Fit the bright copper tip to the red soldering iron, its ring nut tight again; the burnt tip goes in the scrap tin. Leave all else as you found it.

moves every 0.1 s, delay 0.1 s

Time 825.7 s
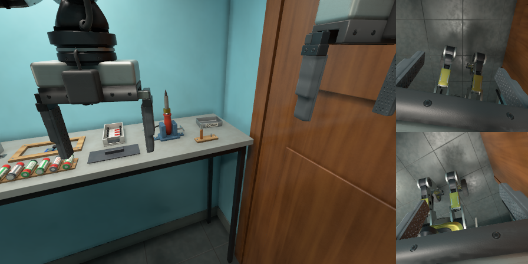C525 R548521306500600500599500517110e600484259 L467538311500600500599500517110e411494267 E491524

hold
R500498500 L500498500
R500494500e500494500 L500494500e500494500
R500488500e500487500 L500488500e500487500
R500483500e500482500 L500483500e500482500
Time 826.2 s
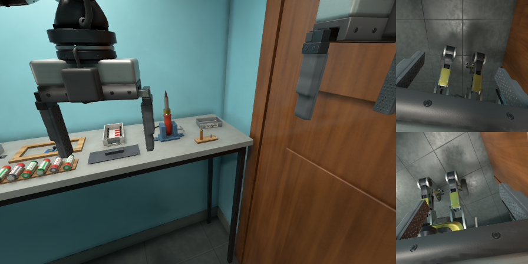C525 R548521306500600500599500517110e600484259 L467537311500600500599500517110e411494267 E491524

R500479500e499480500 L500479500e500480500
R500474500e498478500 L500474500e501478500
R500475500e499478500 L500475500e501478500
R500479500e500479500 L500479500e500479500
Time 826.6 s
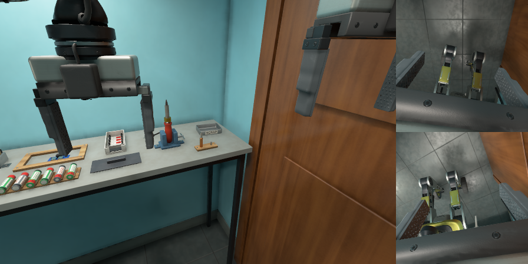C525 R548519306500600500599500517110e599484259 L467536311500600500599500517110e411494267 E491524

R500481500e500480500 L500481500e500480500
R500480500e500480500 L500480500e500480500
R500479500e500480500 L500479500e500480500
R500480500e500480500 L500480500e500480500
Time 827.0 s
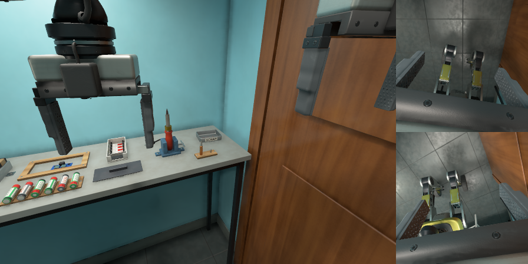C525 R548519306500600500599500517110e599483259 L467536311500600500599500517110e411494267 E491524

R500480500e500480500 L500480500e500480500
R500481500e501480500 L500481500e500480500
R500480500e500480500 L500480500e500480500
R500480500e500480500 L500480500e500480500
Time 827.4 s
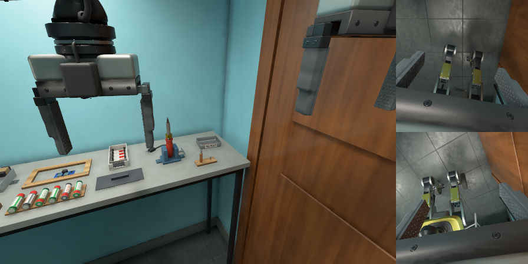C525 R548519306500600500599500517110e599484259 L467536311500600500599500517110e411494267 E491524

R500481500e500480500 L500481500e500480500
R500480500e500480500 L500480500e500480500
R500480500e500480500 L500480500e500480500
R500481500e500480500 L500480500e500480500
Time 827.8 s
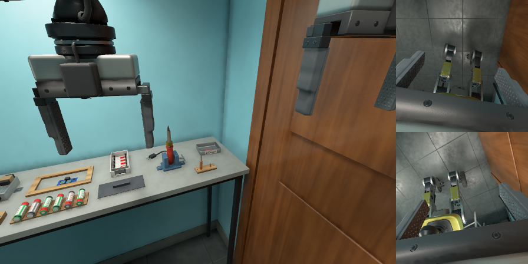C525 R548519306500600500599500517110e599483259 L467536311500600500599500517110e411494267 E491524

R500484500e501481500 L500484500e499481501
R500488500e503483501 L500489500e498483501
R500494500 L500495500
hold
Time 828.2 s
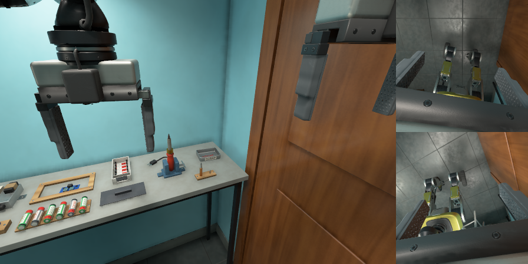C525 R548521306500600500599500517110e600485259 L467538311500600500599500517110e411495267 E491524

hold
L500498500
hold
L500499500500500500460
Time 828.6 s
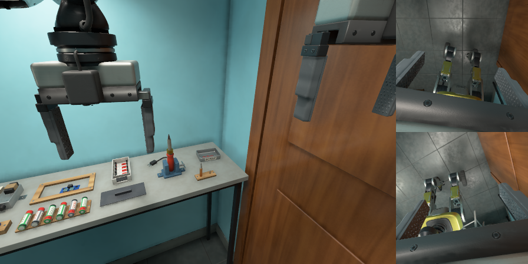C525 R548521306500600500599500517110e600484259 L467538311500600500599500517110e411494267 E491524

R499495498502500500500 L491503501500501500460
R497490494505500501500 L479508503500503500460
R494485490508500501500 L467513505500504500467
R493482488509500502500 L460516505500505500500
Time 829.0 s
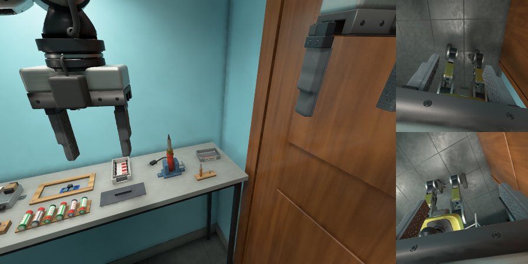C525 R547518304499600507599500517110e601484256 L459541312500600500599500513044e405498265 E491524

R493480487510500502500 L456517506500505500500e474515488
R493479487511500502500 L455517506500506500500e475515486
R493478486512500502500 L455517506500506500500e477516487
R493477486512500502500 L455518506500505501500
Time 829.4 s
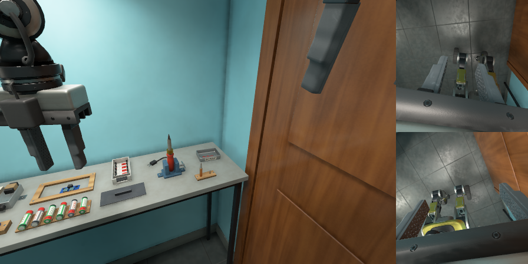C525 R544509298496597523599500517110e602483248 L439549315501600500600499504044e393505260 E491524

R492477486511500502500 L455518507500505501500
R492478486511500502500 L456518507500506500500
R493479487511500501500 L455517507500506500500
R494480488510500501500 L456517506500505500500
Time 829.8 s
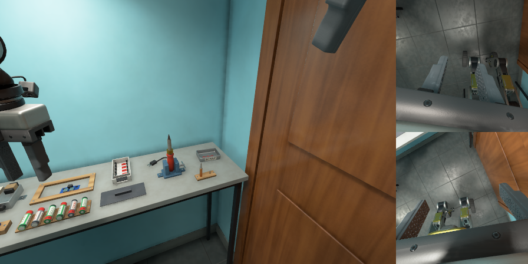C525 R541500293493592538599500517110e602482243 L422556317501600500600499497044e387511256 E491524

R494482489508500502500 L461515505500504500500e491509490
R495485491507500502500 L469512505500504501500
R497491494505500501500 L481507503
L493503501
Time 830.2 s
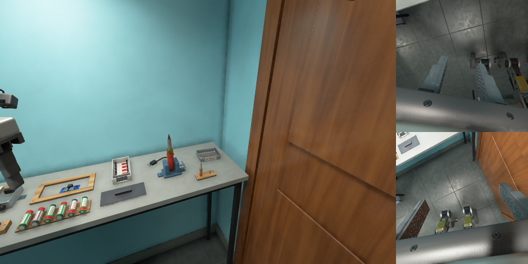C525 R539492288491587549599500517110e601481237 L406562319500600500600500490044e383516252 E491524

hold
hold
hold
hold
B500500507
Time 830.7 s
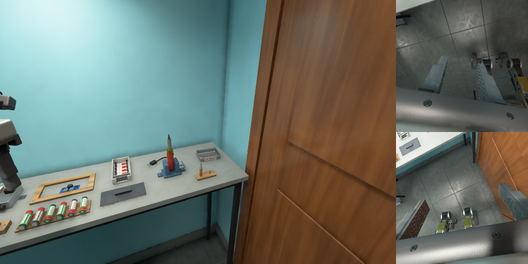C525 R538492288492587549599500517110e601481237 L406562319500600500600500491044e383516252 E491524

B500500523
L499500499 B500500541
R499499500 B500500551
B500500549
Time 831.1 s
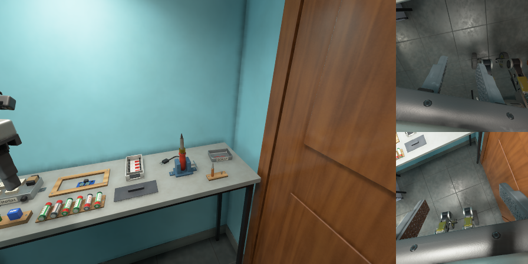C525 R538492288491587549599500517110e601481237 L406562319500600500600500491044e383516252 E491524

R500500500 B500500537
B500500519
R501500500 L501500501 B503500500
B510500483
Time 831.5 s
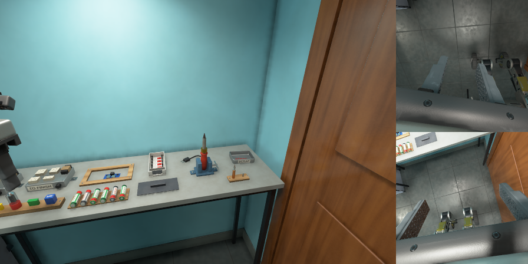C525 R538492288492587549599500517110e601481237 L406562319500600500600500491044e383516252 E491524

B519499470
L501501503500501500500 B527499460
R501501502 B534499450
B540498440
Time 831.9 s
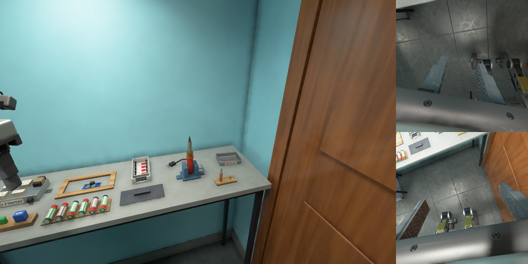C525 R539492288491587549599500517110e601481237 L406562320500600500599500490044e382516248 E491524

B544497433
L501500501 B548497428
R501500500 B550497425
B550496424
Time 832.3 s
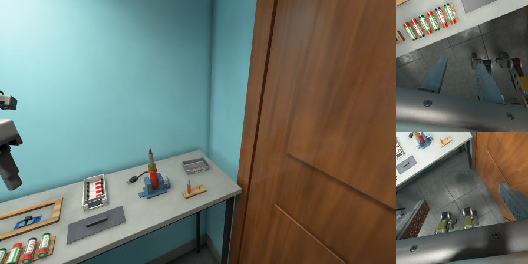C525 R539492288491587549599500517110e601481237 L406562320500600500599500490044e383516252 E491524

B549496425
B547497428
B544497434
B539498441
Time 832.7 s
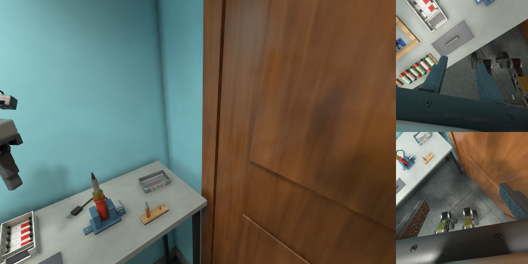C525 R539492288491587549599500517110e601481236 L406562320500600500599500490044e383516252 E491524

B532498451
B525499461
B518499473
R499500499 B509500486
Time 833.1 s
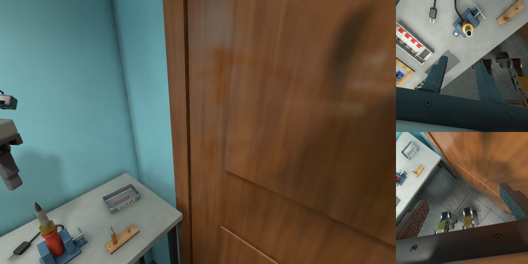C525 R539492288491587549599500517110e601481236 L406562320500600500599500490044e383516252 E491524

L499500498
hold
hold
R500500501 L500500501
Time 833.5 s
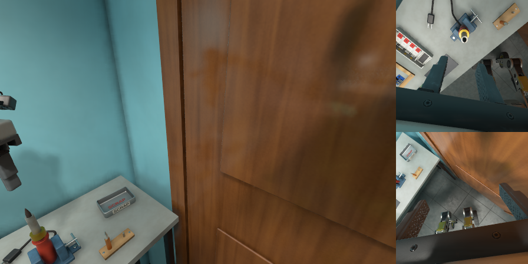C525 R539492288491587549599500517110e601481237 L406562319500600500599500490044e383516252 E491524

hold
hold
hold
hold
E502501
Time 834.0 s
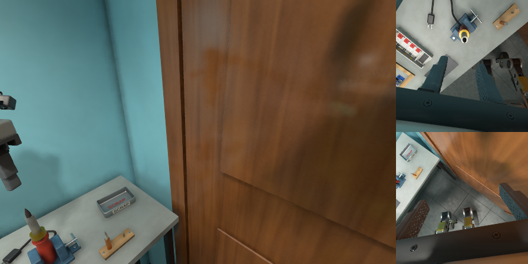C525 R539492288491587549599500517110e601481237 L406562319500600500599500490044e383516252 E491524

E519512
E548530
E580550
E602564
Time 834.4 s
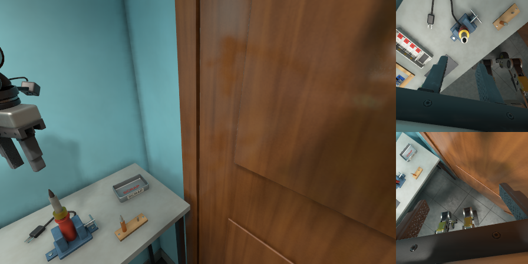C530 R548490282500587550600500500110e601478221 L422559334500600500597500474044e388514271 E500530

E607567
E592557
E560537
hold
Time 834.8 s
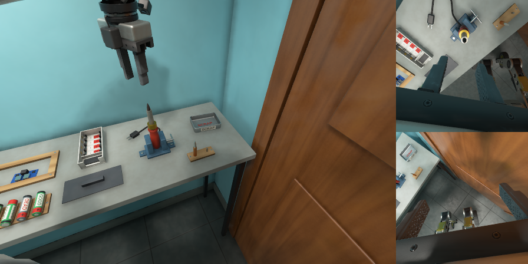C545 R566484260519587546592500461110e591473184 L471554358500600500578500438044e415508314 E523545

hold
hold
hold
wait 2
L502514502
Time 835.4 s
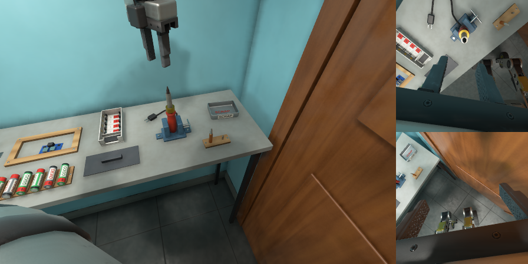C546 R567484258521587545590500457110e589472180 L476553359500600500576500435044e418508317 E525546

L505530504500501500500
L506543506
L507551506500501500500
L504555503500502500500
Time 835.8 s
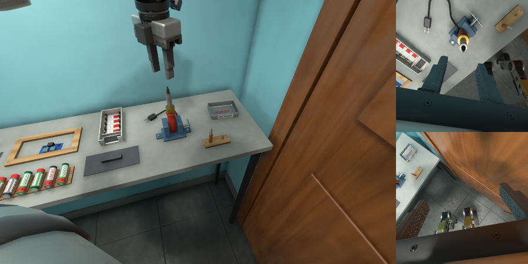C546 R567484258521587545590500457110e589472180 L478564361500600500575500434044e419512319 E525546

L501554501e501516504
L500545500
L500533500500501499500
L500518500
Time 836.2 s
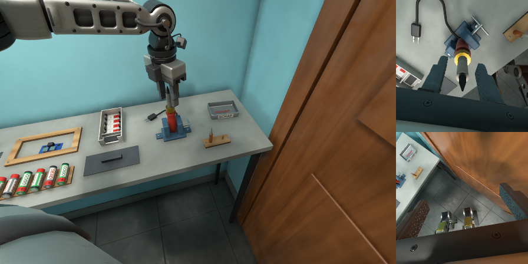C546 R567484258521587545590500457110e589472180 L479587362500600500574500433044e421519321 E525546

L500506500
hold
hold
L500499500500475500460
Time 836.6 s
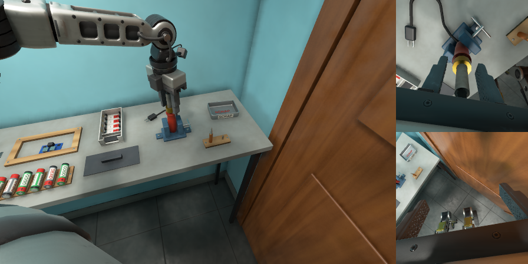C546 R567484258521587545590500457110e589472180 L479591362500600500574500432044e421521322 E525546

L500499500500451500460
L500500500500442500461e502494500
L500500500500440500500
L500500500500440500500
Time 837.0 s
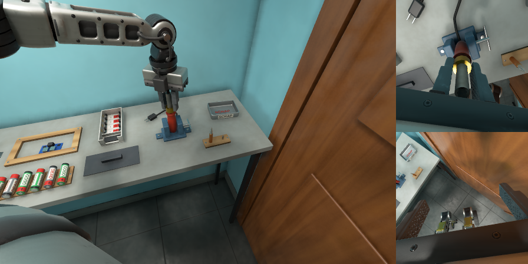C546 R567484258521587545590500457110e589472180 L479591362500600500600500494026e421519322 E525546

L500500500500440500500
L500500500500440500500
L501500500500440500500e502495500
L501500500500441500500
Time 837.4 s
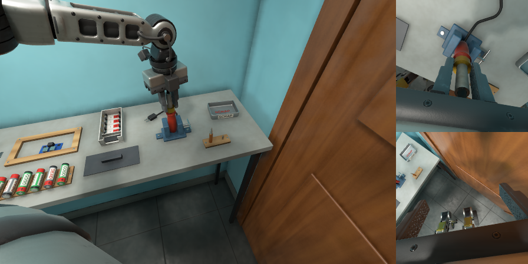C546 R567484258521587545590500457110e589472180 L479591362500600500567500574026e421518322 E525546

L501500500500441500500
L501500500500440500500
L501500500500440500500e502496500
L501500500500441500500
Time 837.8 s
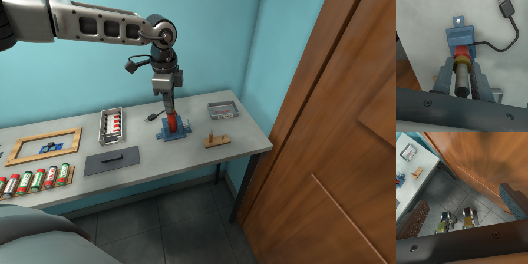C546 R567484258521587545590500457110e589472180 L479591362500600500485500599026e422517322 E525546

L501500500500441500500e503494500
L501500500500440500500
L501500500500440500500e499502500
L501500501500440499500
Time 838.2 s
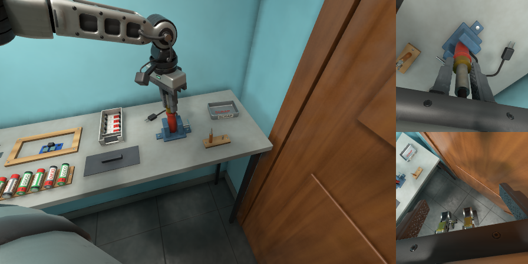C546 R567484258521587545590500457110e589472180 L479591362499600500414500550026e422516322 E525546

L501500501500440499500
L501500501500441500500
L500500501500441500500
L500500501500440500500
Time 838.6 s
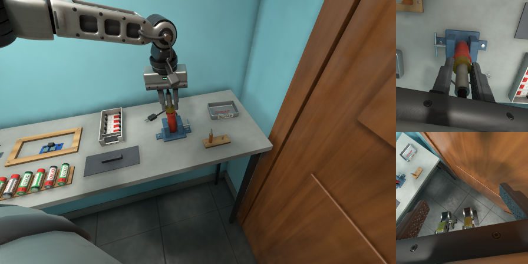C546 R567484258521587545590500457110e589472180 L479591362500600500406500465026e422516322 E525546

L500500501500440500500e499502500
L500500501501440500500
L500500500500440500500
L500500500500441500500
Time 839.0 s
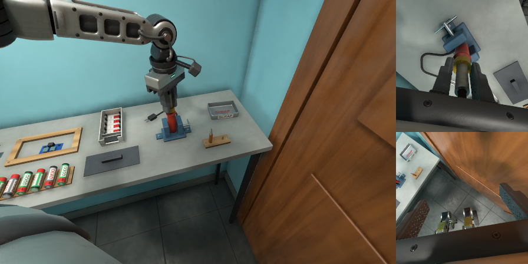C546 R567484258521587545590500457110e589472180 L479591362500600500469500405026e422516322 E525546

L500500500500445500500
L500500500500465500500
L500500500500487500500
hold
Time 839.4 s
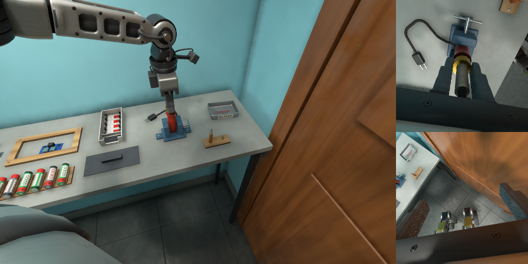C546 R567484258521587545590500457110e589472180 L479591362500600500530500405026e422516322 E525546

hold
L500500500500525500514e501499500
L500500500500550500500
L500500500500559500500
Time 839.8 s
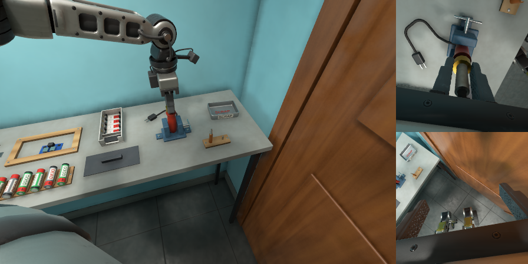C546 R567484258521587545590500457110e589472180 L479591362500600500507500400040e422516322 E525546

L500500500500560500500
L500500500500561500500
L500500500500560500500e499502500
L500500500500560500500
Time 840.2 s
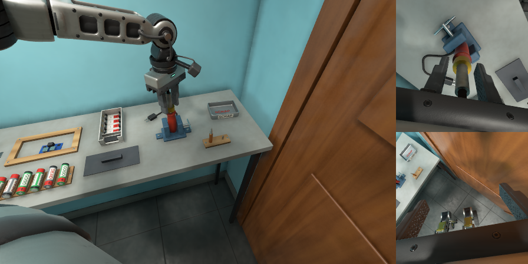C546 R567484258521587545590500457110e589472180 L479591362500600500427500432040e422518322 E525546

L500500500500560500500
L499501500500560500500e499502500
L500500500500560500500
L501500500500561500500
